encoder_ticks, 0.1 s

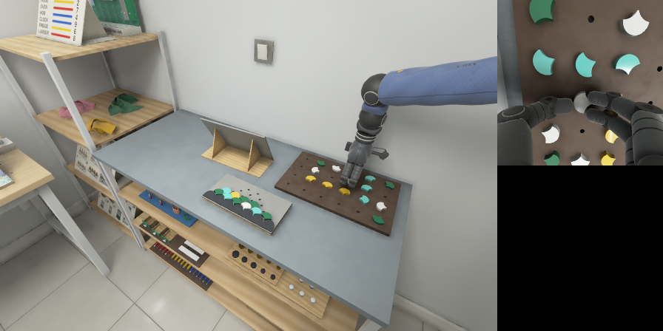R joints 109 34 -127 87 -66 19 -12, 855 -287 22, -4 2 -100, -90 44 5, 21, tips 0 -22 159, 15 21 160, -15 21 160. Torso joints 602. Camera 143 5 630, 78 10 -62, 13 -99 0
3288,2432,608,3041,1301,2265,1911,21,0,-22,159,15,21,160,-15,21,160,602

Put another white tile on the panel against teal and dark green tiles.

3286,2434,609,3045,1305,2258,1913,9,0,-16,159,15,17,160,-15,16,160,602
